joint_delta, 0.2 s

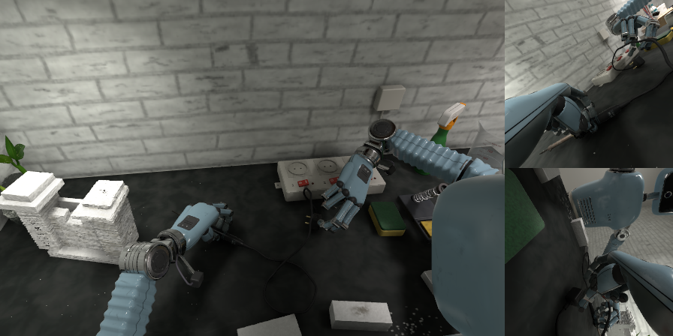R joints 90 44 -64 61 144 -93 -137, 558 6 61, 19 59 -79, -92 39 7, 55, tips 16 53 128, 26 125 127, 7 125 127, -9 63 72, -21 60 62. L joints 11 59 16 114 85 -49 -20, 567 282 23, 19 -18 -96, -82 51 -26, 12, tips 17 -73 126, 27 -100 127, 7 -102 127, -10 -65 58, -22 -63 51. Torso joints 190. Camera 79 249 642, 76 -8 -65, -11 -99 0

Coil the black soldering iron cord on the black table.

R487490507483503504487501t500500500i500500500m500500500r500500499l501499499 L500500499499500500500488t503484493i497510498m498510496r500500500l501500500
